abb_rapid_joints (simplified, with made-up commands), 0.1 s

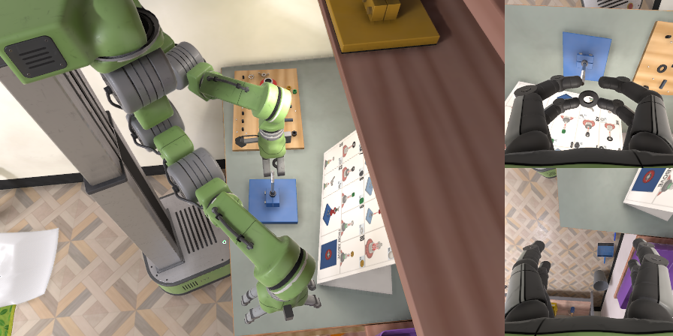R joints 75 -8 82 43 109 161 44, 191 -623 262, 0 0 -100, 98 -18 0, 126, tips 18 -74 147, 18 74 147, -18 74 147, -18 -74 147. L joints -62 18 53 37 52 -137 6, 327 -268 210, 0 1 -100, 30 95 1, 20, tips 18 20 129, 18 -17 129, -18 -21 130, -18 21 130. Torso joints 801. Base. Camera 110 -768 1062, 16 51 -85, 92 -38 -5
T_ROB_R: MoveAbsJ [75.3,-7.7,81.7,43.2,108.8,160.5,44.2], v10, fine, tool0;
T_ROB_R: g_MoveTo 126.1;
T_ROB_R: Set_thumb [18.4,-73.8,146.7];
T_ROB_R: Set_index [18.4,73.7,146.7];
T_ROB_R: Set_middle [-18.4,73.7,146.7];
T_ROB_R: Set_ring [-18.4,-73.7,146.7];
T_ROB_L: MoveAbsJ [-62.0,17.9,52.8,36.8,51.8,-137.3,6.5], v10, fine, tool0;
T_ROB_L: g_MoveTo 20.3;
T_ROB_L: Set_thumb [18.4,19.5,129.2];
T_ROB_L: Set_index [18.4,-16.7,128.9];
T_ROB_L: Set_middle [-18.4,-20.8,130.4];
T_ROB_L: Set_ring [-18.4,20.7,130.5];
Set_torso [800.5];
Set_base [0.0,0.0,0.0];

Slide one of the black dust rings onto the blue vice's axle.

T_ROB_R: MoveAbsJ [75.2,-8.0,82.0,43.2,108.7,160.6,44.2], v20, fine, tool0;
T_ROB_L: MoveAbsJ [-62.9,18.9,52.2,36.3,51.6,-136.8,6.3], v150, fine, tool0;
T_ROB_L: g_MoveTo 20.1;
T_ROB_L: Set_thumb [18.4,19.4,129.2];
T_ROB_L: Set_index [18.4,-16.6,128.9];
T_ROB_L: Set_middle [-18.4,-16.9,129.0];
T_ROB_L: Set_ring [-18.4,16.7,129.1];
